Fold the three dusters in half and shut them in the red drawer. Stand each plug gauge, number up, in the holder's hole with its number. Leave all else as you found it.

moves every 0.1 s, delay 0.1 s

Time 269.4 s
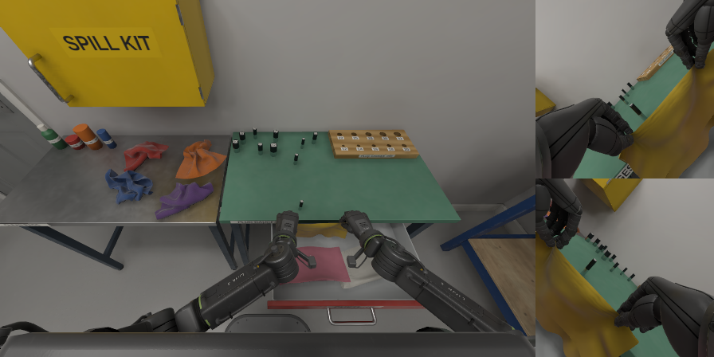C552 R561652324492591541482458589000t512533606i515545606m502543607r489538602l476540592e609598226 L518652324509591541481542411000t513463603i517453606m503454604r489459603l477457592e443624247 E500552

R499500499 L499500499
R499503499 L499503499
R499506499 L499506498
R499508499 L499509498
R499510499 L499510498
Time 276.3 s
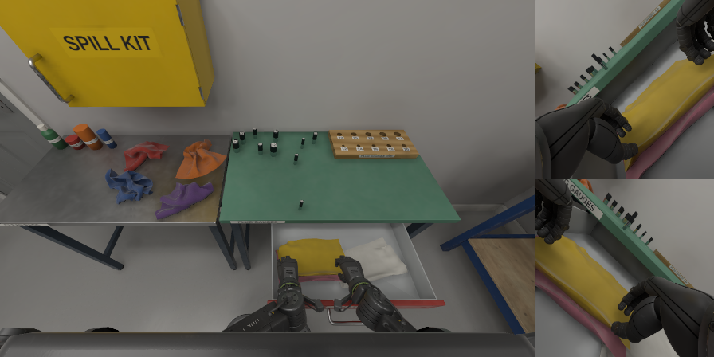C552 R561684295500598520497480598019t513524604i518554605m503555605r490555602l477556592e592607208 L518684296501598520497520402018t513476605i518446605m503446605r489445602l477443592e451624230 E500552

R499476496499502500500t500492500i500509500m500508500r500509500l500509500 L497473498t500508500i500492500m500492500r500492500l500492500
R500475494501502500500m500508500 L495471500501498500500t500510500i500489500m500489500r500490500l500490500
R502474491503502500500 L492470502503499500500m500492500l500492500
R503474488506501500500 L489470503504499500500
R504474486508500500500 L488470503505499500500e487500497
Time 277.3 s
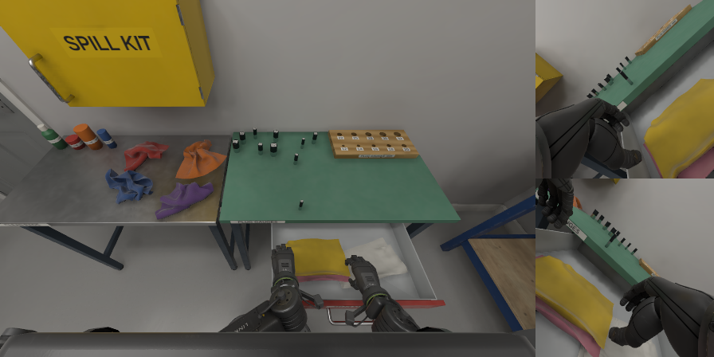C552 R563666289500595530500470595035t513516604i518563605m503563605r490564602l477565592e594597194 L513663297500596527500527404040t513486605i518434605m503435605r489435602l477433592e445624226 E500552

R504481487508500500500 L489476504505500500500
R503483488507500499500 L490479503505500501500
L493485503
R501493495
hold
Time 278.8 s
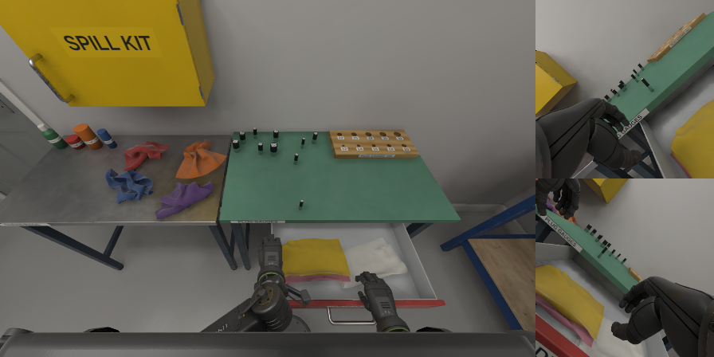C552 R565660274501591543501457590025t513522604i518559605m503560605r490561602l477562592e572592173 L504653299501594535498535406040t513486605i518434605m503435605r489435602l477433592e437626225 E500552

R497504466502500500500 L477492505e488496489
R497504464502500500500 L476492505502500501500
R497505464502501500500e446488495 L475491505
R497508467503501500500e461489497 L475491506502500501500
R497512470e476492499 L475491506502499500500
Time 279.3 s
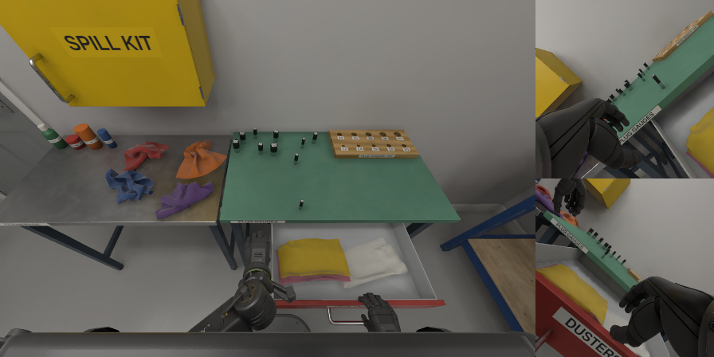C552 R564662261500589545501455589029t513519604i518560605m503560605r490561602l477562592e545589167 L496650301501593537498537407040t513486605i518434605m503435605r489435602l477433592e432625222 E500552

R499518476e487499501 L475491506
R499523480501500500500e496504503 L475492505502500500500
R500528485e502510505 L476492505502500500500
R500531488e506513507 L476492505
R500532491e508515508 L477492506502500500500
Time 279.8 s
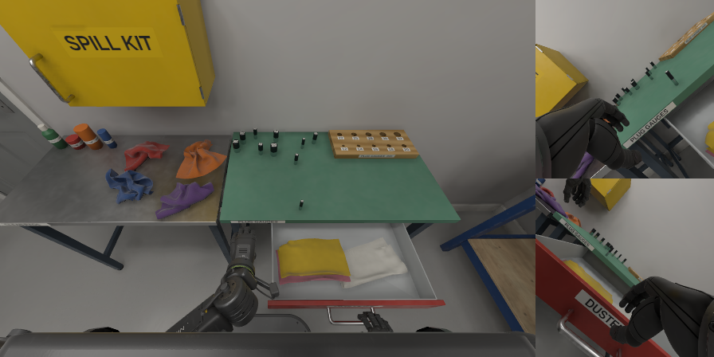C552 R563669252501588547501453588029t513519604i518560605m503560605r490561602l477562592e539588168 L486647303501592539498539408040t513486605i518434605m503435605r489435602l477433592e424622222 E500552

R500532492e510515508 L478492505
R500530495e511515509 L479492505502500500500
R500528497e513515509 L480493505
R500525502e514515509 L482494504
R500522506e514514509 L484494504
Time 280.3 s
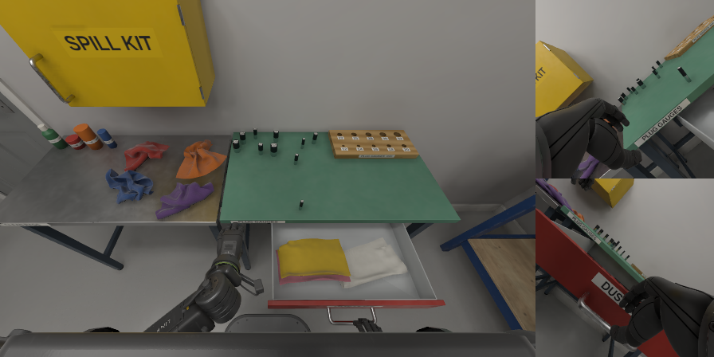C552 R564681251500588547500453588029t513519604i518560605m503560605r490561602l477562592e544594172 L479644305501591541499541409040t513486605i518434605m503435605r489435602l477433592e417620222 E500552

R501515506e511510507 L489496503501500501500
hold
L497499501
hold
hold
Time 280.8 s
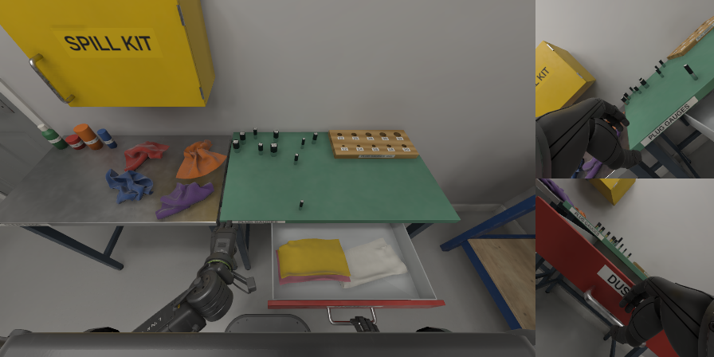C552 R563684254500588547500453588029t513519604i518560605m503560605r490561602l477562592e547596175 L474641307500591542499542409040t513486605i518434605m503435605r489435602l477433592e412616222 E500552

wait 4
R501501500 L501501501
hold
hold
hold
R500500501
hold
hold
R500504503
R500508505e505506504
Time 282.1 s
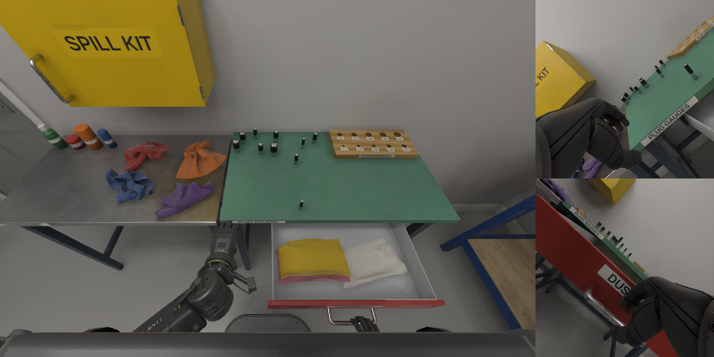C552 R564686253500588547500453588029t513519604i518560605m503560605r490561602l477562592e548598175 L475643306500591542499542409040t513486605i518434605m503435605r489435602l477433592e413618222 E500552

R500512507e507510507
R500514508e508511509
R500515508e507511510
R500514508e507511510
R500510505
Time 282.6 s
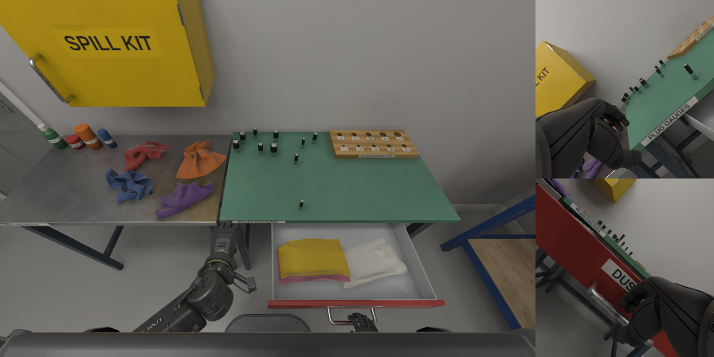C552 R563691254501588547501453588029t513519604i518560605m503560605r490561602l477562592e548601176 L475643306501591542498542409040t513486605i518434605m503435605r489435602l477433592e412618222 E500552

hold
hold
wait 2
Rt500504500i500495500m500495500r500495500l500496500
hold
Rt500504500i500495500m500495500r500494500l500496500
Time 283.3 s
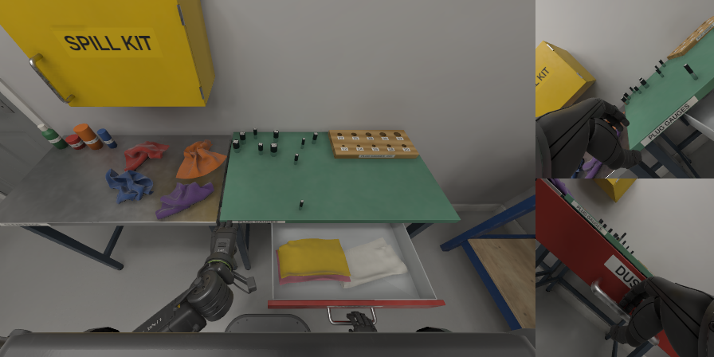C552 R564693256500588547500453588029t513519604i518560605m503560605r490561602l477562592e551603179 L475643306500591542499542409040t513486605i518434605m503435605r489435602l477433592e413618222 E500552

Rt500503500i500495500m500495500r500494500l500495500
Rt500503500i500495500m500495500r500494500l500495500
Rt500503500i500495500m500497500r500499499l500494500
Rt500503501i500500499m500500499l500494500
Rt500503500i500501499r500501499l500494500
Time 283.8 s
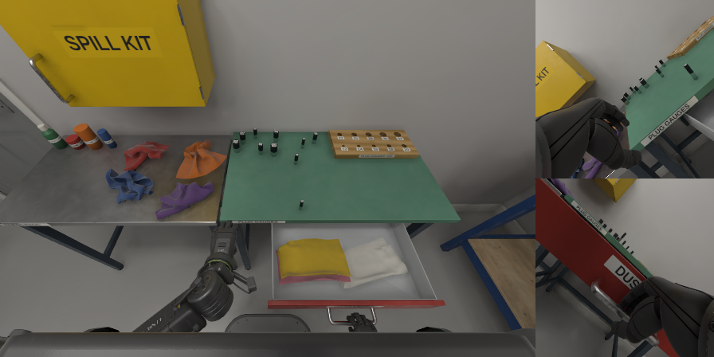C552 R562697262500588547501453588015t513525604i518552606m503552606r489553603l477554592e549608185 L474648312500591542499542409040t513486605i518434605m503435605r489435602l477433592e412623228 E500552

Rt500504500l500494500
Rt500506500i500501500l500499499
hold
Rt500505500i500501500
Rt500505500
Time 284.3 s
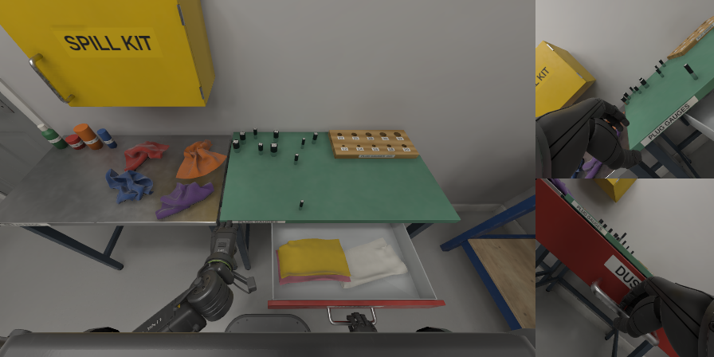C552 R562697262500588547500453588012t513530605i518554605m503554605r489555602l476549592e549608185 L474648312500591542499542409040t513486605i518434605m503435605r489435602l477433592e412623228 E500552

Rt499505500m501500500
Rt500509496i500496499m500497499r500499500l500501500
Rt502519490i499490497m500494498r500497499
Rt504527484i499485495m500491496r500496499l501499500
Rt504525486i499487495r501495499
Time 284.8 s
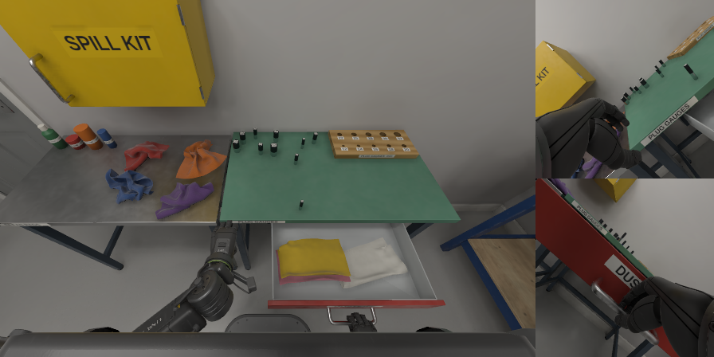C552 R564693256500588547500453588007t513535605i518554605m503554605r489555602l477550592e551603179 L475643306500591542499542409040t513486605i518434605m503435605r489435602l477433592e413618222 E500552

Ri500488496l500497500
Rm500493497
hold
Rl500498499
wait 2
R500499504
R500499509
R500499515
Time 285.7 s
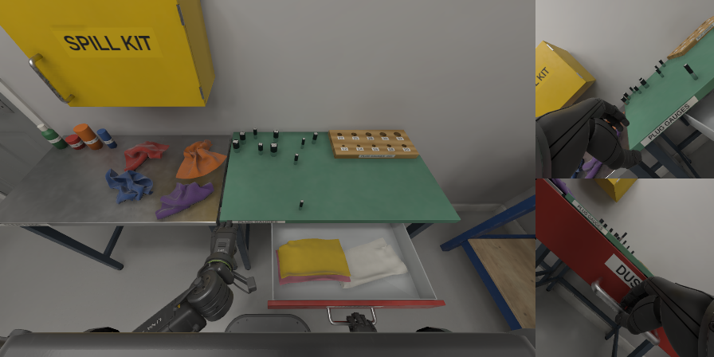C552 R563691257500588547500453588004t513536604i518551604m503552604r490554602l477551591e550601180 L474641307500591542499542409040t513486605i518434605m503435605r489435602l477433592e412616222 E500552

R500499519501500500500i499491496m501495498r500496499l500498500
R500499522502500500500
R500499523
R500499524l500499500
R500498525502500501500
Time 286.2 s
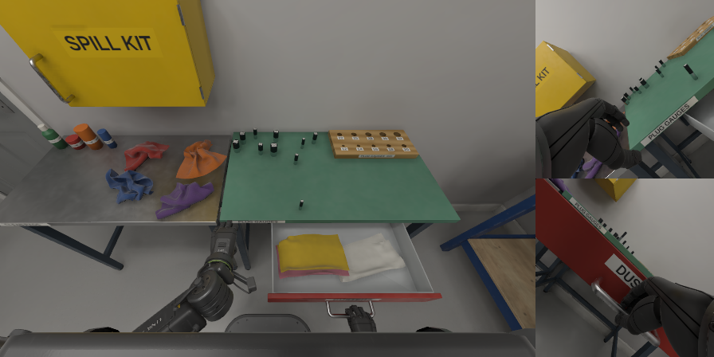C552 R563693261501588548501452588003t513535604i517550604m504551604r490552602l477550591e550606181 L475643306500591542498542409040t513486605i518434605m503435605r489435602l477433592e412618222 E500552

R500498525i500491497
R500498527
R500499528502500501500t503525487m500496499
R500498528r500496499
R500499529502501500500
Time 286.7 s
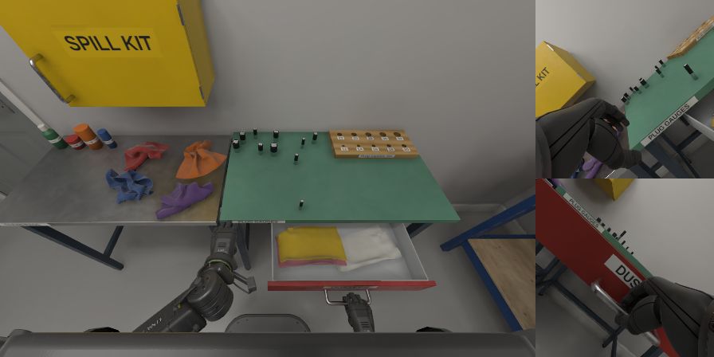C552 R564693270501587549501451587003t513535604i518550604m504551604r490552602l477550592e552609184 L475643306500591542498542409040t513486605i518434605m503435605r489435602l477433592e412618222 E500552

R500499529502501500500
R500499530
R500498531r500495498
R500498531502500501500i499492497
R500498531
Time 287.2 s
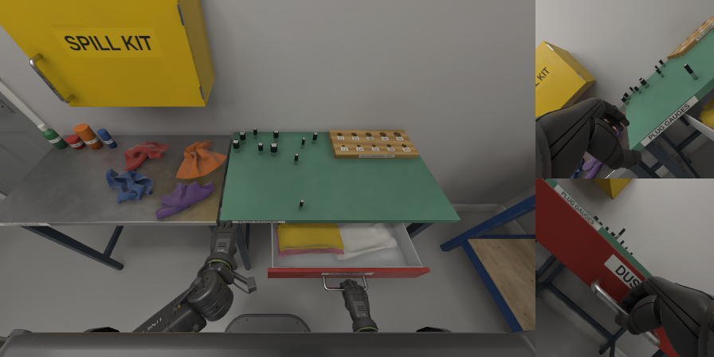C552 R564693281501586551500449586003t513535604i518550604m504551604r490552602l477550592e554613191 L475643306500591542499542409040t513486605i518434605m503435605r489435602l477433592e413618222 E500552

R500498531
R500498531502500500500
R500498531
R500498531502500500500
R500498531
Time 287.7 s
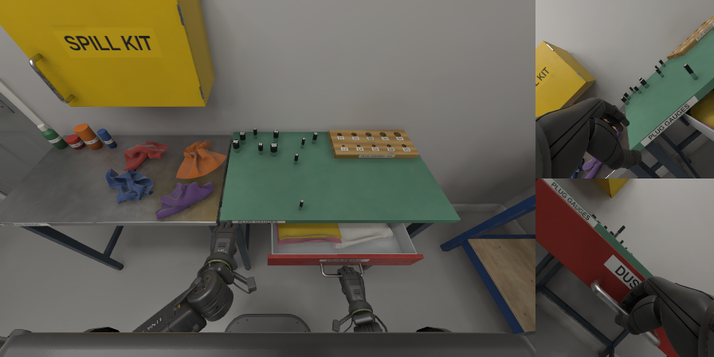C552 R564693291501585553501447585003t513535604i518550604m504551604r489552602l477550592e554617196 L475643306500591542498542409040t513486605i518434605m503435605r489435602l477433592e412618222 E500552

R500498530502500501500
R500498530l499498500
R500498529t504524487
R500498529
R500498528502500500500l500499500
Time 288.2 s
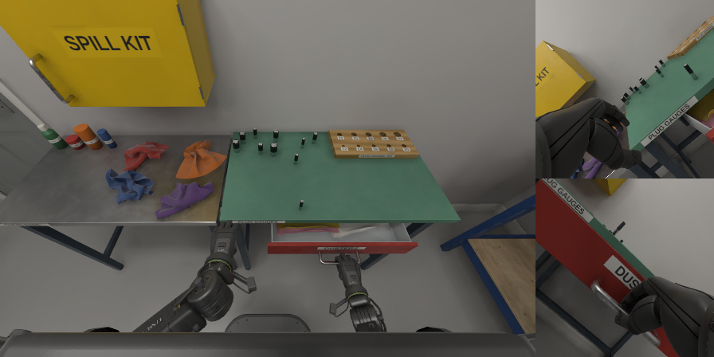C552 R563691304500584554500446584003t513535604i518550604m503551604r489552602l476550592e556619206 L474641307500591542499542409040t513486605i518434605m503435605r489435602l477433592e412616222 E500552

R500498527
R500498526
R500498525
R500498524501501501500
R500498523
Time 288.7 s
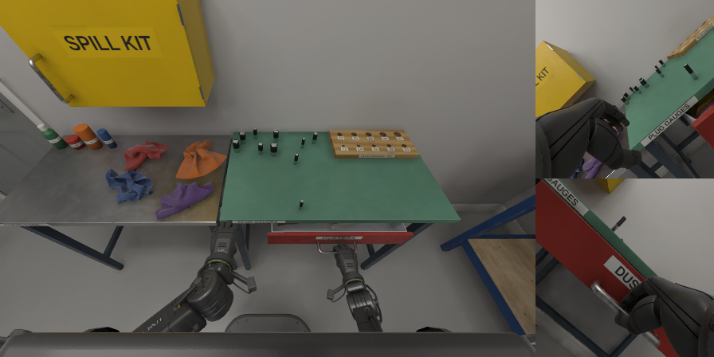C552 R563691312500583556499444583003t513535604i518550604m503550604r489552602l477550592e557621213 L474641307500591542499542409040t513486605i518434605m503435605r489435602l477433592e412616222 E500552

R500498522502501501500t503524488
R500498521
R500498519
R500498514
hold
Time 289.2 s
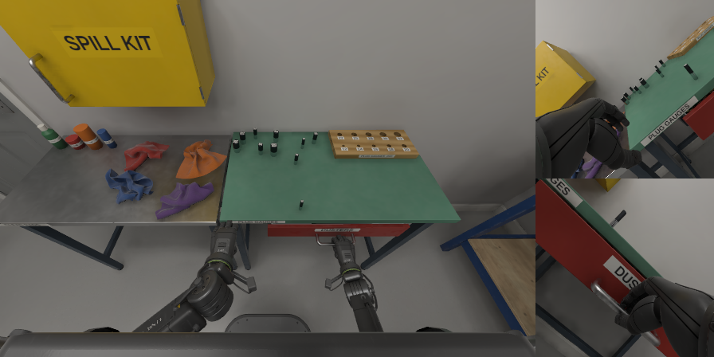C552 R563691321501582557500443582002t513535604i517550604m504550604r489552602l477550592e557623219 L474641307500591542499542409040t513486605i518434605m503435605r489435602l477433592e412616222 E500552

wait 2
Rl499498499
Ri500493498
Rm500497499
R500498503l500498500
R500498504
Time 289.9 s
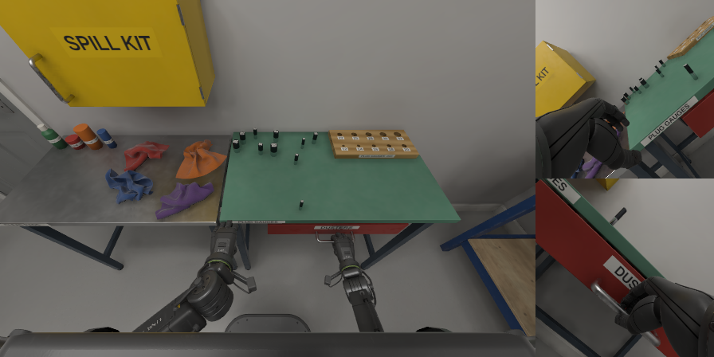C552 R563691322500582557500443582002t513535604i518549604m503550604r489552602l476550591e557623221 L474641307500591542499542409040t513486605i518434605m503435605r489435602l477433592e412616222 E500552

R500498505
R500498506
hold
hold
Rt503524488
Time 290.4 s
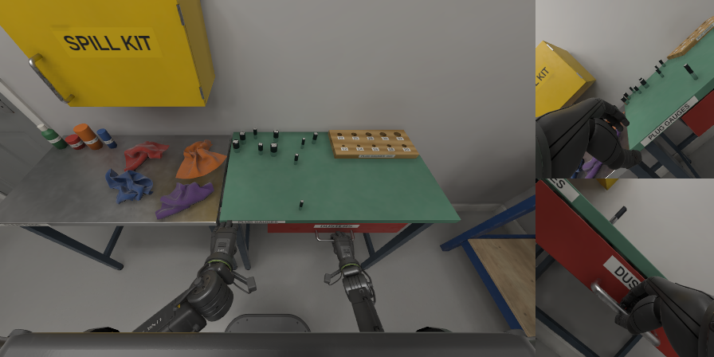C552 R563691324500582557500443582002t513535604i518549604m503550605r489552602l476550592e557623222 L474641307500591542499542409040t513486605i518434605m503435605r489435602l477433592e412616222 E500552

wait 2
R500498502
R500498504
R500498505r501495498l500498499
R500498505
R500498504
R500498503l500497499
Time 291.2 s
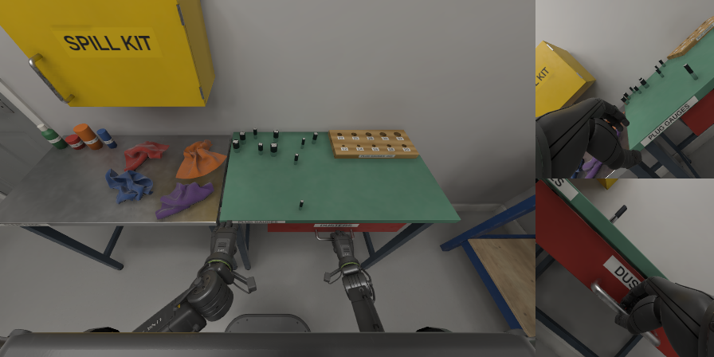C552 R563691325500582557500443582002t513535604i518549604m503550604r490552602l477550591e557624223 L474641307500591542499542409040t513486605i518434605m503435605r489435602l477433592e412616222 E500552

Rr500496498
hold
Rm500498499
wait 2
R500498502
R500498503
R500498504
R500498504
R500498504
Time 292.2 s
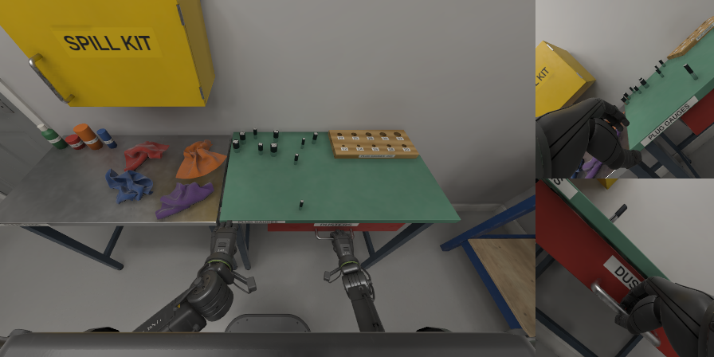C552 R563691326500582557500443582002t513535604i518549604m503550604r489551601l476549591e557624223 L474641307500591542499542409040t513486605i518434605m503435605r489435602l477433592e412616222 E500552

Ri499495498
Rr501497499
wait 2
Rt501513495i500498499m500499500r500499500l500499500
Rt499500500i501500500m500501500r499500500l500500501
Rt500499500i500501500r499501500l500501500
Rt500500499i500502500m500502500r500502500l500502500
Rt501500499i500503500m500503500r500503500l500503499
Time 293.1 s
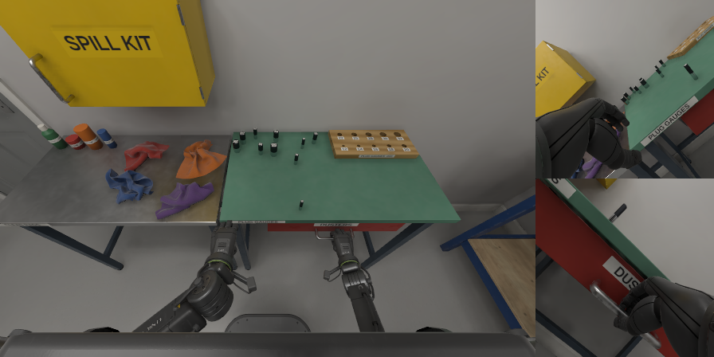C552 R563691326500582557500443582005t513531605i518548604m503550604r489551601l477549591e557624224 L474641307500591542499542409040t513486605i518434605m503435605r489435602l477433592e412616222 E500552

Rt501500499i500504500m500504500r500504500l499504500
Rt500490500i500510501m500509501r500509501l499509501
Rt500487499i500510501m500508501r500509501l500510501
Rt500488500i500507501m500505501r500505501
Rt500495500i500502501r500501500
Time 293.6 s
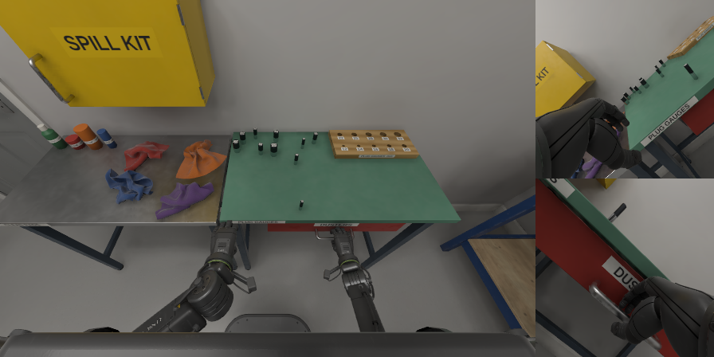C552 R563691327500582557500443582026t513520604i518559605m503559605r489561602l476560592e557624224 L474641307500591542499542409040t513486605i518434605m503435605r489435602l477433592e412616222 E500552

Rr500499500
Rt500501500
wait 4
R500499499
hold
hold
hold
R500493494 L496499497
R500486489 L492498495
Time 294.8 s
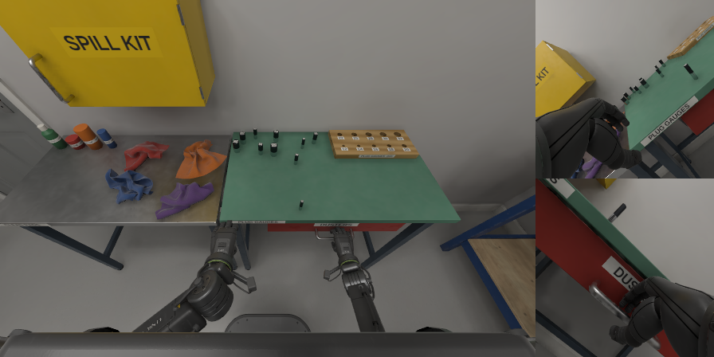C552 R563690326500582557500443582030t513518604i518560605m503560605r489561602l477562592e557624224 L474641307500591542499542409040t513486605i518434605m503435605r489435602l477433592e412616222 E500552

R500479484501499500500 L488497492501500500500
R499474482t500497500i500503500m500504500r500503500l500503500 L486496491
R498472482500499500500t500493500i500508500m500508500r500507500l501506500 L484496490
R497469483499500500500r500507500 L483497490501500500500
R495467484497500500500l500505500 L482497489
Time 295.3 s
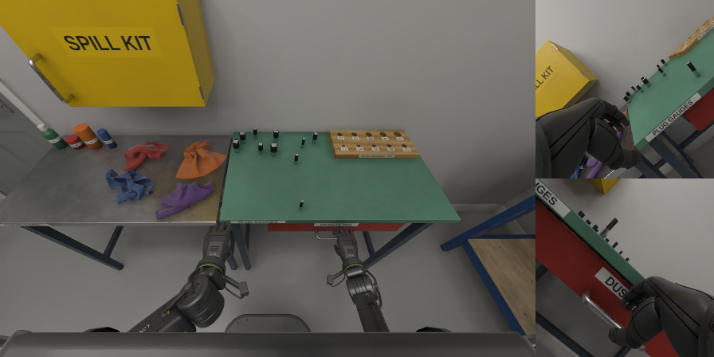C552 R563682321500582557500443582039t513514604i518565606m503565605r489565602l477566592e559622215 L469640304500590543499543410040t513486605i518434605m503435605r489435602l477433592e408613220 E500552

R493464484496500500500 L481497489501499500500
R490462485495500501500 L481496488502500500500
R489461487495500501500 L480496488
R487460493493499501500 L479496488
R485460499492498500500e532490496 L478496488501500500500e476477493
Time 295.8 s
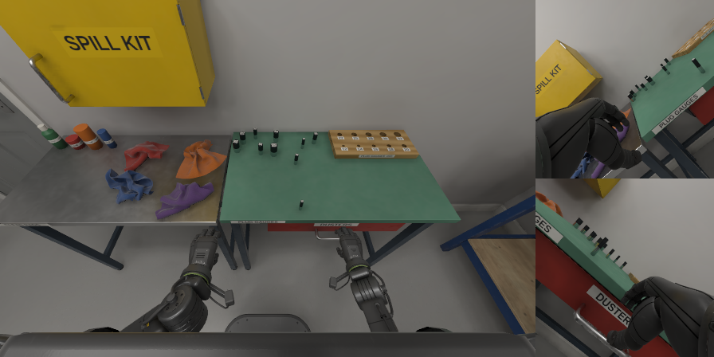C552 R560669315500585552500448585044t513511604i518568605m503568605r489568602l477570592e565617205 L462639300500590544499544410040t513486605i518434605m503435605r489435602l477433592e401607216 E500552

R482461506491497500500e537493509 L478496488e476476494
R479461512490496500500 L478496487502500500500e476474494
R478461515489496499500 L478495487
R477461516488496499500 L478496487
R477462517488496499500 L478496487501500500500
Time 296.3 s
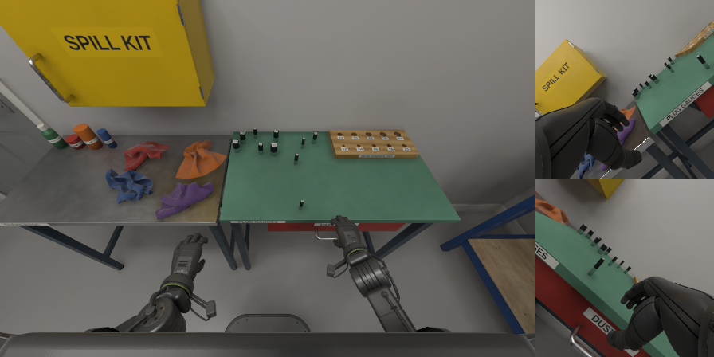C552 R553661323499591541498459591044t513511604i518568605m503568605r489568602l477570592e576622212 L453644301501589546499546411040t513486605i518434605m503435605r489435602l477433592e391605219 E500552

R477463518488496500500 L478496487
R477467520489495500500 L478496487501499500500
R477471522489495500500 L479496488502499501500
R476478525489495499500 L480496488
R476483527489495499500 L480496488
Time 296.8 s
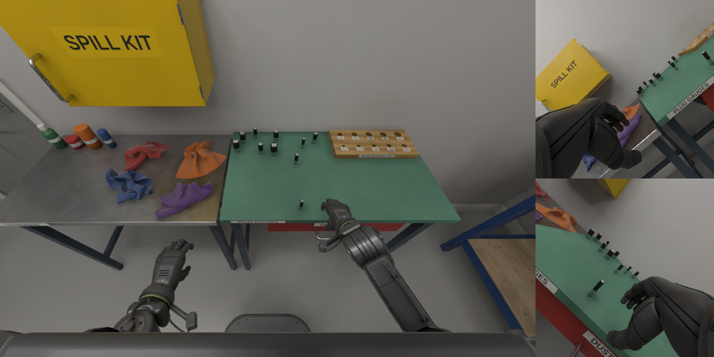C552 R544649330498596527493473596044t513511604i518568605m503568605r489568602l477570592e582624228 L445642296501588547499547412040t513486605i518434605m503435605r489435602l477433592e383593217 E500552

R476488529490495499500 L481496489501500500500
R476491529490496499500 L482496489501500500500
R478493529491496499500 L483497490e484472514
R478494528491496499500 L484497490501500500500e484472518
R480495526492496499500 L485497490501500500500e486474521
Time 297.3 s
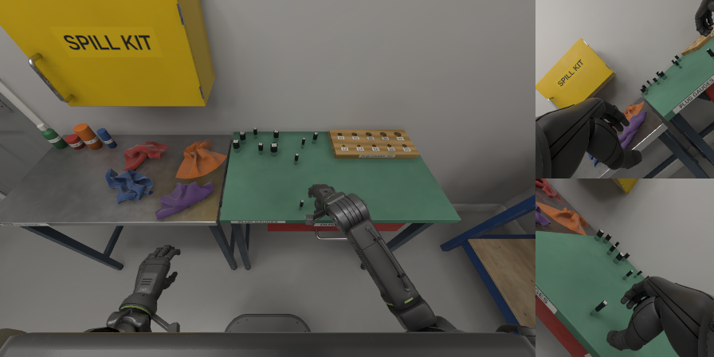C552 R536646339498599515488485598044t513511604i518568605m503568605r489568602l477570592e577627248 L439641293501587549499549413040t513486605i518434605m503435605r489435602l477433592e377582219 E500552

R482495523493497499500 L486497491e487476521
R488496516495498499500 Le491484516
L495498496501500501500
R498498503499499500500
hold
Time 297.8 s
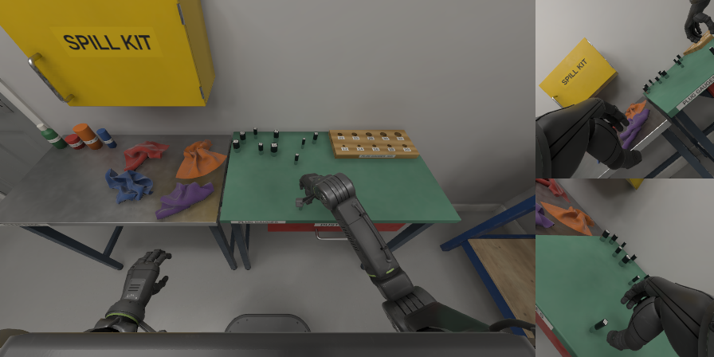C552 R530644347499600506484494598044t513511604i518568605m503568605r489568602l477570592e572626261 L434640290501587549499549413040t513486605i518434605m503435605r489435602l477433592e373574226 E500552

hold
L501500499500500500500
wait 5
Ri500501500
R501500499t500495501i501506501m500503500r500495499l500499500
Rt500487501i501514501m501511501r501478490l502485499
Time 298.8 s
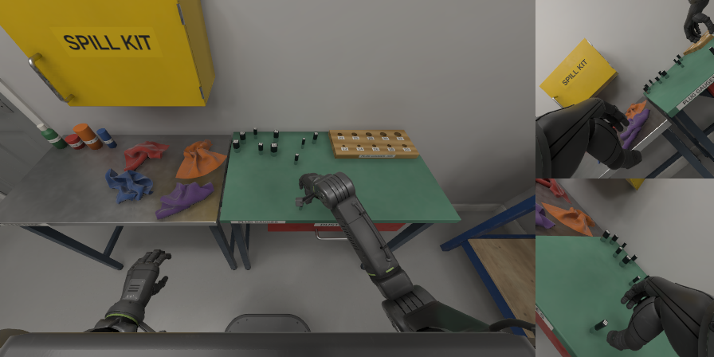C552 R530644347499600506483494598045t513511604i518568606m503568605r489568602l477570592e572626261 L434640290500587550499550413040t513486605i518434605m503435605r489435602l477433592e373574226 E500552

Rt500482500i502516500m502517501r502468473l505468487
Rt500484498i502514497m502518499r502473460l505465468
Rm501512499r501487468l503478464
Rr501497483l500495474
R501499499l500501488
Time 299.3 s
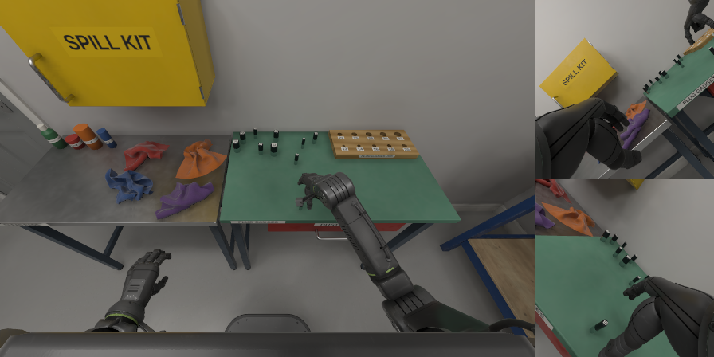C552 R530644347499600506483494598081t513491603i520586605m505589605r491533561l482531558e572626261 L434640290500587550499550413040t513486605i518434605m503435605r489435602l477433592e373574226 E500552

Rr500500498
Rr500501497l501500497
Rr500501497
Rr500500498
Rr500500499
hold
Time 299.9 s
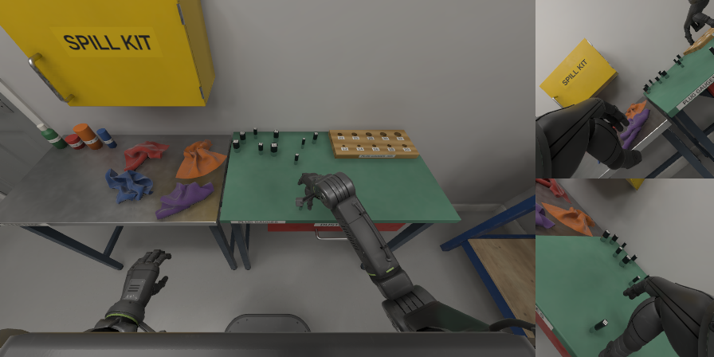C552 R530644347499600506483494598081t513490603i520586605m505590605r492534556l482533550e572626261 L434640290500587550499550413040t513486605i518434605m503435605r489435602l477433592e373574226 E500552

hold
hold
hold
hold
hold
hold
hold
hold
hold
hold
hold
hold
Ri500503499
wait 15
R501502500t500510502i500495501m500495500
R501505500499500500500t500516502i500489501m500489500
R501508501498500500500t500515501i500489500m500488500
R501510502t500511500m500489500
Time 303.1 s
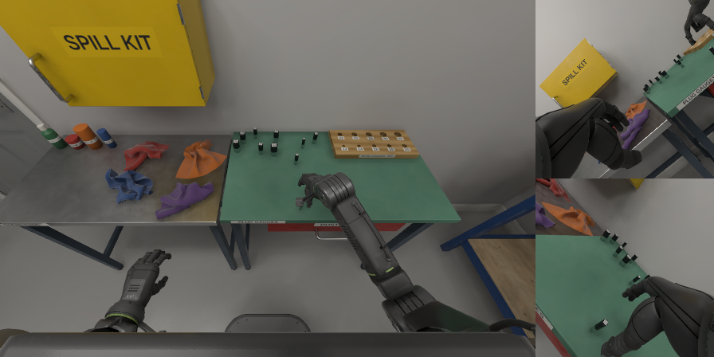C552 R530645348499600505483495598067t513501605i520579607m505582605r492534556l482533550e572626261 L434640290500587550499550413040t513486605i518434605m503435605r489435602l477433592e373574226 E500552

R501511502498500500500t500509500i500493499m500488500
R501512502498500499500t500507500i500489500m500488500
R501513502497500499500t500507500i500488500m500488500
R501514502i500495500m500495500
R501515501498500500500i500496500m500496500
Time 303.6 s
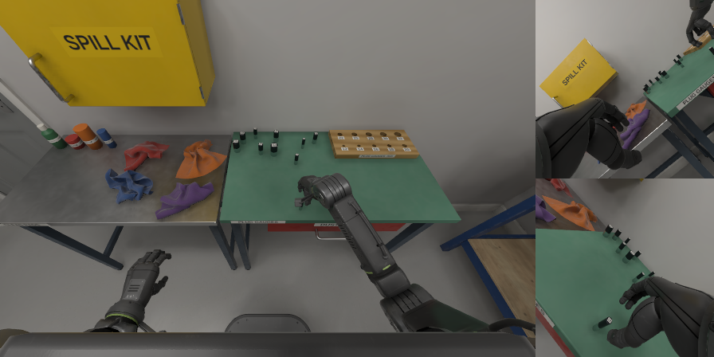C552 R530649349500600502483498599041t513513605i520566606m505566606r492534556l482533550e571626262 L434640290500587550499550413040t513486605i518434605m503435605r489435602l477433592e373574226 E500552

R501515500t500499500i500499500m500499500
R501514500t500504499i500496499m500496499r500500499
R501513499t500502500i500499500m500499500r500500499
R501513499t500504500i500498500m500498500
R501512499t500501500i500500501m500501500r500500501
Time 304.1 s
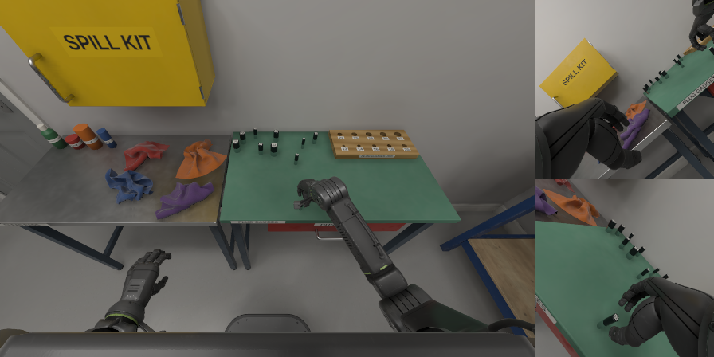C552 R530655349500600500483500599032t513517605i520561605m505561605r492534555l482533550e570626262 L434640290500587550499550413040t513486605i518434605m503435605r489435602l477433592e373574226 E500552

R501511499
R501510499
R500507499i500500499
hold
Rt500499500
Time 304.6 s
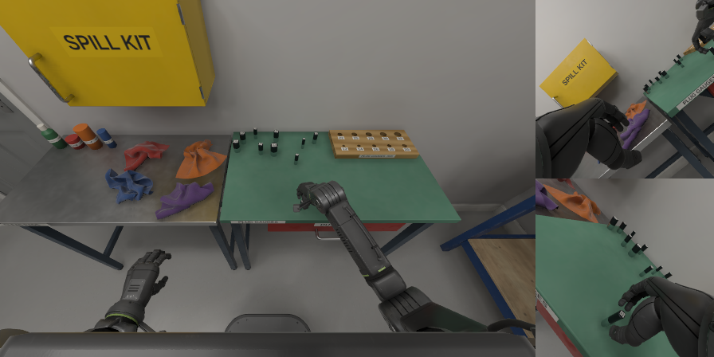C552 R530659349500600500483499599031t513518604i520561605m505562605r492534556l482533550e570627261 L434640290500587550499550413040t513486605i518434605m503435605r489435602l477433592e373574226 E500552

R501500499
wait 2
Rt500505500i500496500m500495500
R500500498
hold
R499501498i500500501m500499500r500500499
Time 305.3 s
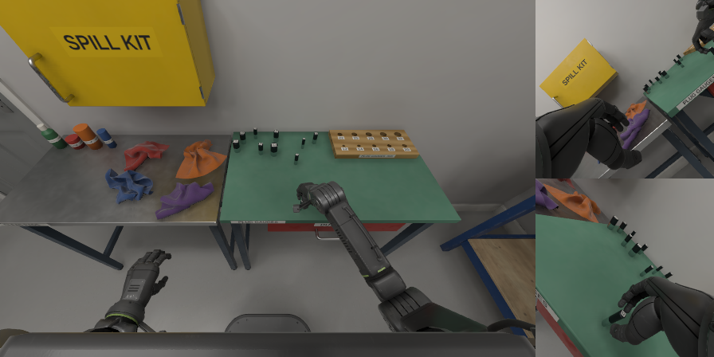C552 R530659349500600500483499599024t513521604i520558605m505558605r492534556l482533550e570627261 L434640290500587550499550413040t513486605i518434605m503435605r489435602l477433592e373574226 E500552

R500501498t500506499i500498500m500497499r500500498l500500499
R500501498t499500500i500501500m501500500r500500499l500500501
R500500498t500504499i500497499m500498499l500501500
Rt500498500i500499500m500500501r500500501l500500501
Rt500503500i500498500m500499500
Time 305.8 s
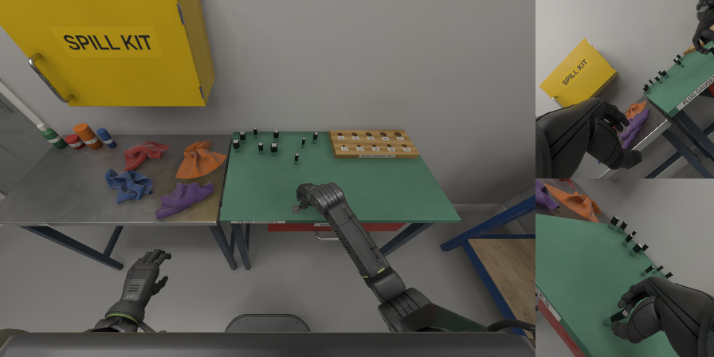C552 R530660349500600501483499599019t513525604i520556605m505556604r492534555l482533550e570627260 L434640290500587550499550413040t513486605i518434605m503435605r489435602l477433592e373574226 E500552

Rt500506498i500497499m500497499r500500498l500500498
Rt500499500i500500501m500501500r499500500l501500500
Ri500501501m500501501l500500501
Rt500498502i500500501m500499501r500500501l500500501
Rt500502501i500494500m500496501
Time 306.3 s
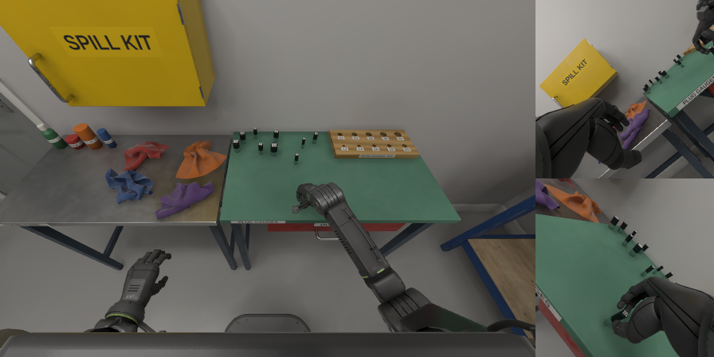C552 R530660349500600501483499599019t513525604i520556606m505556605r491533555l482533550e570627260 L434640290500587550499550413040t513486605i518434605m503435605r489435602l477433592e373574226 E500552

Rm500495500
Rt500505500i500493500m500495500
Rt500505500i500493500m500494500
Rt500505500i500493500m500494500
Rt500501499i500496499m500498499
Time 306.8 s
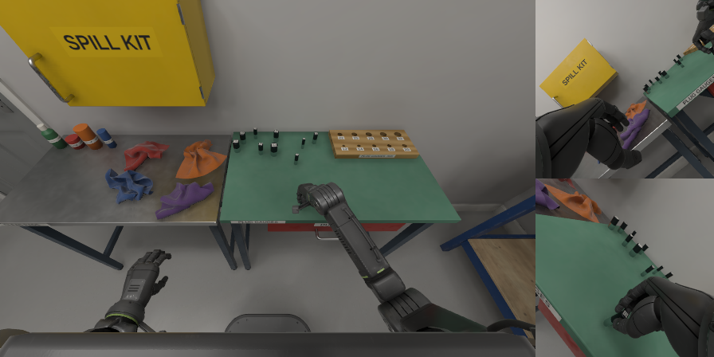C552 R530660349500600501483499599008t513529605i520548606m505549606r492533555l482533550e570627260 L434640290500587550499550413040t513486605i518434605m503435605r489435602l477433592e373574226 E500552

Rt500506498i499497498m500498498
Rt501511496i498496497m500496497r500500498l500500498
Rt501511497i499499499m500497499l501500498
Rt502508497m500498499r500500497
Rt501507498l501500498
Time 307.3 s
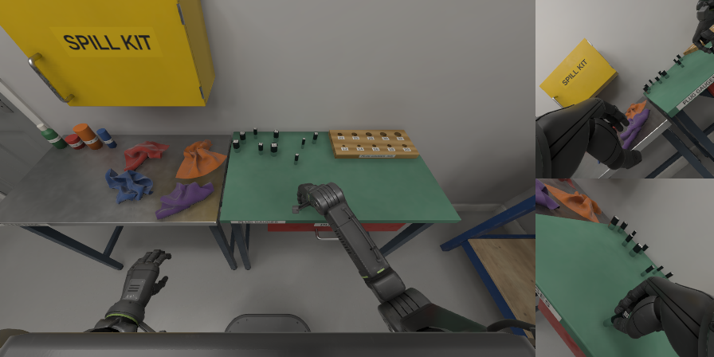C552 R530660349500600500483499599005t512530604i520546606m506548606r492533554l482533548e570627260 L434640290500587550499550413040t513486605i518434605m503435605r489435602l477433592e373574226 E500552

Ri499496498m499496498r500500498
Rr500500498l500500498
hold
Rr500501498l500501498
hold
